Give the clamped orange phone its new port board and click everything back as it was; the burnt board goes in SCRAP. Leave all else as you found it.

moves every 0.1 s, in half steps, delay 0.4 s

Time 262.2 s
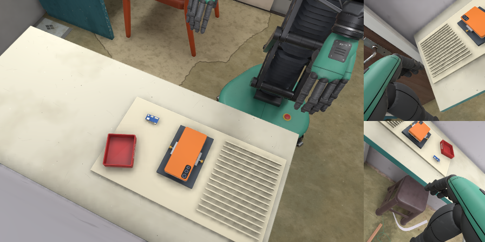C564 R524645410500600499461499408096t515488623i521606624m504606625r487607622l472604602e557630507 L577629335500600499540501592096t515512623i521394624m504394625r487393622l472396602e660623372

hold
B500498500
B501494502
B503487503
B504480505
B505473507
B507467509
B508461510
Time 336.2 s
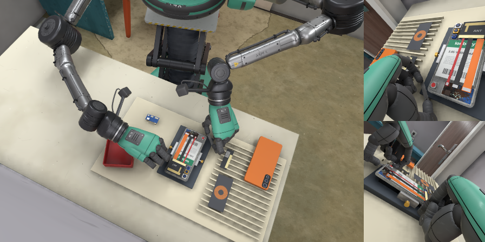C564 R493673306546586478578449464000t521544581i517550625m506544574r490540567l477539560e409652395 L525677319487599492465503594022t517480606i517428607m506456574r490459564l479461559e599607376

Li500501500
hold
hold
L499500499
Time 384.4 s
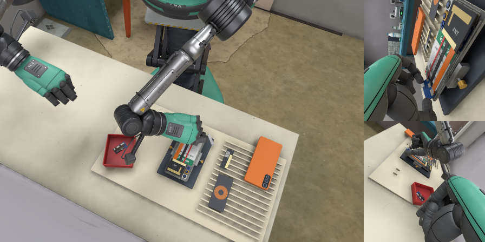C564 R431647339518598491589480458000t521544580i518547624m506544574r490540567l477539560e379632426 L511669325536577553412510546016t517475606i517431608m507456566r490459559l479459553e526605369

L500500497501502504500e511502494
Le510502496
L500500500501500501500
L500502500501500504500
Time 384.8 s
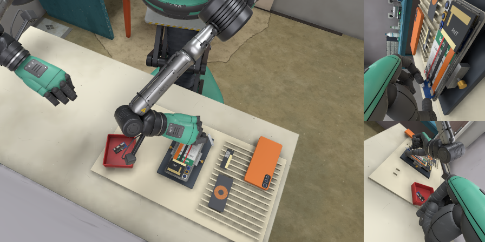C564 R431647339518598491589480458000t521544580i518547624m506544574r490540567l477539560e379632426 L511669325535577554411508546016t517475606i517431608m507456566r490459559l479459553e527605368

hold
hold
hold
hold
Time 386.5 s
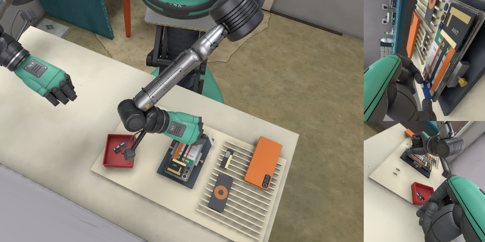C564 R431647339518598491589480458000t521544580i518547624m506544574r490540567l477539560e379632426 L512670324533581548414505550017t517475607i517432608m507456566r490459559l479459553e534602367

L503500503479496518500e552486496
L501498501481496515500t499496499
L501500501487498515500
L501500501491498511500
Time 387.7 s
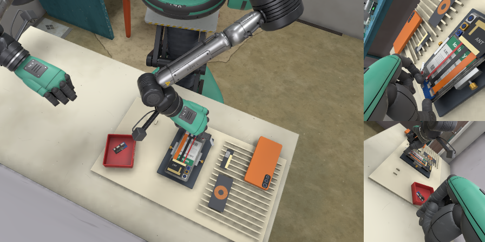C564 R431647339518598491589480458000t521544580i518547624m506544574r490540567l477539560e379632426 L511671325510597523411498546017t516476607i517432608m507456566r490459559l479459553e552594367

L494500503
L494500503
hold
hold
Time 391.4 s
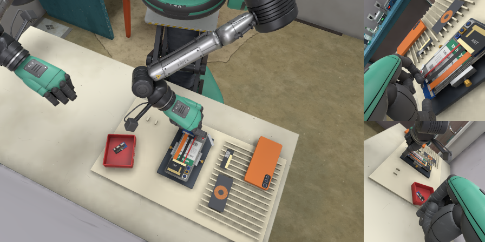C564 R431647339518598491589480458000t521544580i518547624m506544574r490540567l477539560e379632426 L509671324517598510413510549017t516476607i517432608m507456566r490459559l479459553e551596366

L506500497504500499500
L506500497504500499500
L504500499504500499500
L501500499501500496500
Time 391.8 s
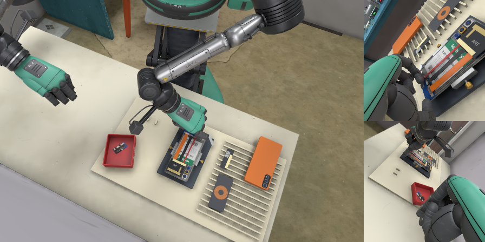C564 R431647339518598491589480458000t521544580i518547624m506544574r490540567l477539560e379632426 L510671324511598515413503549017t516476607i517432608m507456566r490459559l479459553e554596366

L500502500499500493500
L500502500497500494500
L500500500t501495498
hold
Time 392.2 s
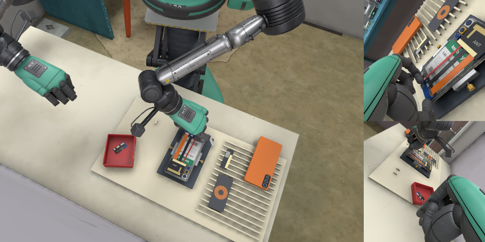C564 R431647339518598491589480458000t521544580i518547624m506544574r490540567l477539560e379632426 L511671323512598517413502549017t516476607i517432608m507456566r490459559l479459553e553597365

hold
L500500500499498501500
L499500499497494500500
L500500497497492500500
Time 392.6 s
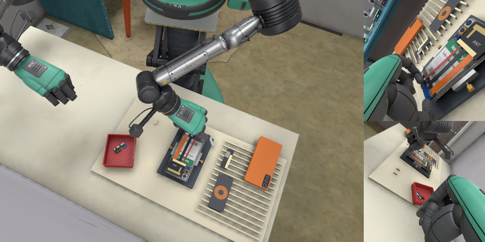C564 R431647339518598491589480458000t521544580i518547624m506544574r490540567l477539560e379632426 L511671323515597516413506549017t516476607i517432608m507456566r490459559l479459553e552597365

L500502497496494501500
hold
hold
L500502500499500501500
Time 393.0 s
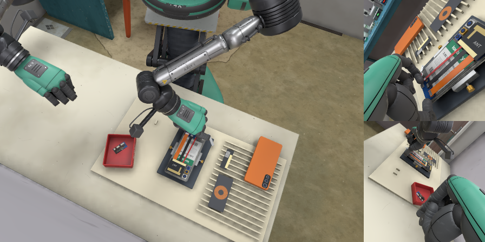C564 R431647339518598491589480458000t521544580i518547624m506544574r490540567l477539560e379632426 L511671323515598515412506547017t517476607i517432608m507456566r490459559l479459553e552597365

hold
hold
L500502500489500506500t501497498i501503499e508486506
L501502501477500511500t500499500i500501500
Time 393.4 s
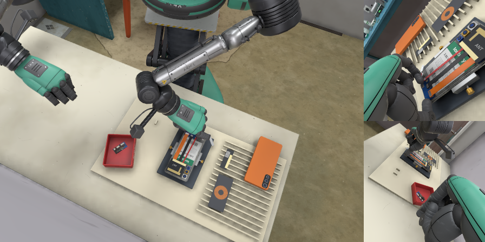C564 R431647339518598491589480458000t521544580i518547624m506544574r490540567l477539560e379632426 L511671323514598514411506545017t516476607i517432608m507456566r490459559l479459553e552597365

L503498503474500511500t500501500i500499500
L503496503479500510500t500502500
L501492501486500508500t500503500i500498500
L501490501491500506500t500503500i500497500
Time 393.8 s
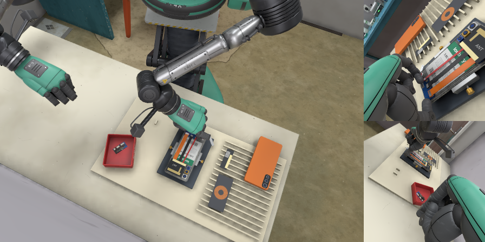C564 R431647339518598491589480458000t521544580i518547624m506544574r490540567l477539560e379632426 L511672323510599505411506544017t516476607i517432608m507456566r490459559l479459553e554595366

L500490503493500504500t500501500m500500503r500500502l500500502
L500490503m500500505l500500503
L500492500497500500500m500500506
Lm500500505r500500502
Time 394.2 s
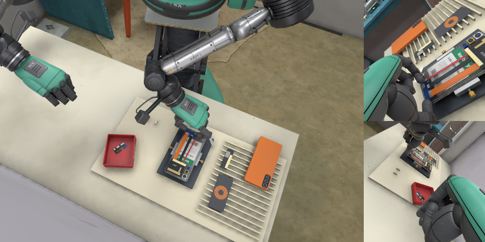C564 R431647339518598491589480458000t521544580i518547624m506544574r490540567l477539560e379632426 L511671323505600495410507544020t516478607i517430608m507456566r490459559l479459553e558592367

L500500500t501500500l500500502
Lr500500502
L500500500499500501500t501497500i500503500m499500501r500501504l501502503
L506500494497500506500t501494500i500505500
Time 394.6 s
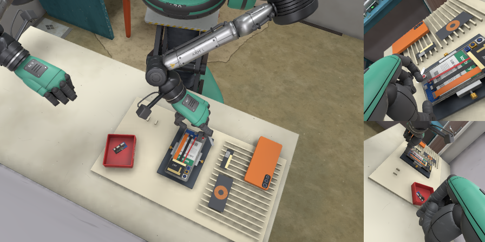C564 R431647339518598491589480458000t521544580i518547624m506544574r490540567l477539560e379632426 L511669323504600491410507544021t516479607i517428608m507456572r490459561l478459556e559592368

L510498487494498511500i500505500
L514498483493498513500i500505500
L513498485493498513500i501505500
L507498490496498510500t500499500
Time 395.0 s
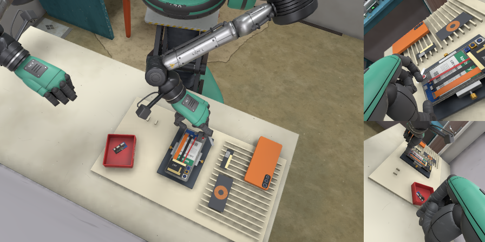C564 R431647339518598491589480458000t521544580i518547624m506544574r490540567l477539560e379632426 L511669323503600491410507544019t517477607i517430608m506456574r490459565l479461559e560592368

L503498497t500498500
Lt500496500
L500500500t500499499i500502499
Lt500499500i500501500
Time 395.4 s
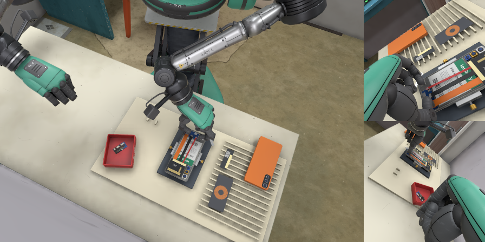C564 R431647339518598491589480458000t521544580i518547624m506544574r490540567l477539560e379632426 L513669319495599486409501542011t518473607i518436608m506457574r490460566l479461560e565592368

L500504500499502499500t500499499i500503499
L500508500t501494497i501506497m500500497r500500498l500500498
L500510500t500499500i500499500m501500500r499500500l500499500
L500508500m500500501r500500501l500500501
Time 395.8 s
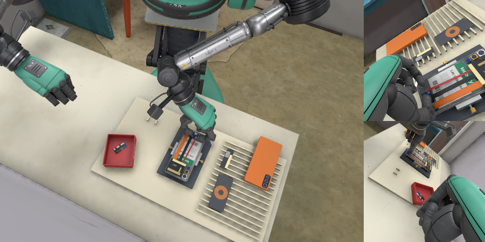C564 R431647339518598491589480458000t521544580i518547624m506544574r490540567l477539560e379632426 L513669319493599486409500542008t518470606i518438608m506457574r490460566l479461560e565592368

L500506500l500500501
hold
L499500501
L496500501
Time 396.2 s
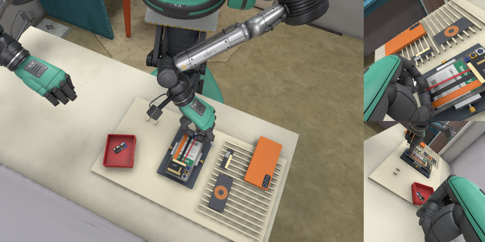C564 R431647339518598491589480458000t521544580i518547624m506544574r490540567l477539560e379632426 L513671319494599485410501543005t518467606i518439607m506457573r490460566l479461560e565592368

L493500504
L493500504e490496501
Le491494503
hold
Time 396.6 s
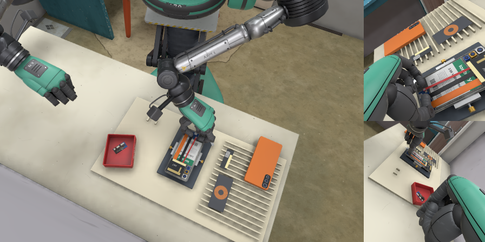C564 R431647339518598491589480458000t521544580i518547624m506544574r490540567l477539560e379632426 L513671319494599485410501543006t518468606i518438608m506457574r490460566l479461560e565593368

L500496500
L500492500t500501501
L497484503
L491480506
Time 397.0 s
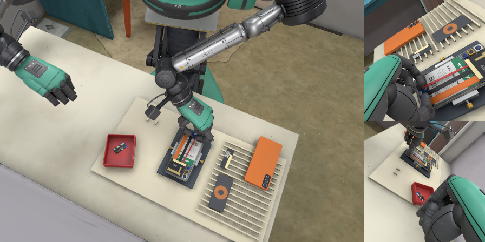C564 R431647339518598491589480458000t521544580i518547624m506544574r490540567l477539560e379632426 L512671319494599485410501543006t518468606i518438608m506457574r490460566l479461560e563592368

L491486506
L494494503
hold
Lt500500499
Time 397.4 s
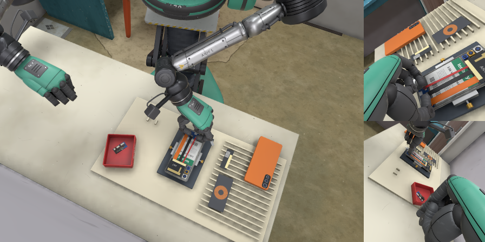C564 R431647339518598491589480458000t521544580i518547624m506544574r490540567l477539560e379632426 L511669320494599485410501543006t517468607i518438608m506457574r490460566l479461560e563591369

L503500500
L513502496
L520506492503498500500
L516504493
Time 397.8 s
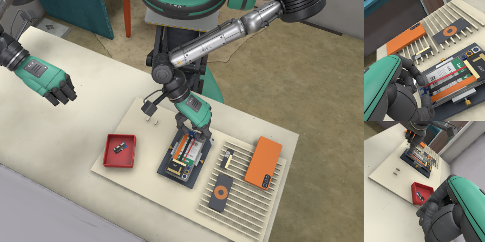C564 R431647339518598491589480458000t521544580i518547624m506544574r490540567l477539560e379632426 L510668320494599485410501543007t517468607i518438608m506457574r490460566l479461560e563591369

L506502497500500500500
hold
hold
hold
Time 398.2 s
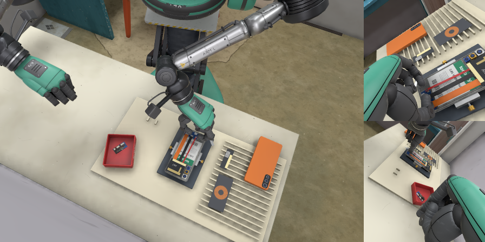C564 R431647339518598491589480458000t521544580i518547624m506544574r490540567l477539560e379632426 L513669319494599487409500542006t518468606i518438608m506457574r490460566l479461560e565591369

hold
L501504501
L501508501
L501510501
L500508500
